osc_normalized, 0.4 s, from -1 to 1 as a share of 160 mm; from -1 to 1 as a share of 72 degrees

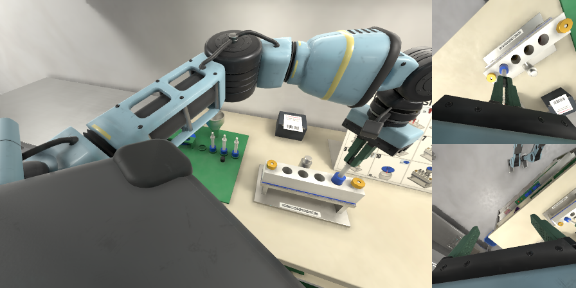R 349 -314 1304, 0 0 -100, 0 100 0, 110. L 559 53 1091, 0 0 -100, 32 95 0, 7. Base. Head 48 43. Camera 116 62 1408, 49 55 -68, 75 -67 0

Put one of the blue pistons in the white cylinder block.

[0.000, 0.000, 0.000, 0.000, 0.000, 0.000, -1.00, 0.000, -0.002, -0.138, 0.000, 0.000, 0.000, 1.00, 0.000, 0.000, 0.000, 0.000, 0.000]
